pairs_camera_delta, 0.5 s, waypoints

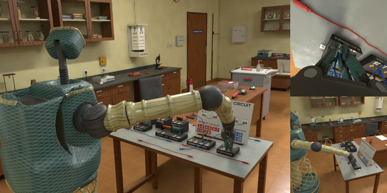R 556 332 1691, 20 83 53, -88 -8 47, 11. Base. Camera 817, -4 -97 -24

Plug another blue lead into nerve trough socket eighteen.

position x=-1 y=+14 z=+5 rotation rx=-3.8 ry=-0.4 rz=+1.7 grip=-11 | base forward=+0 left=+0 turn_left=+0.0
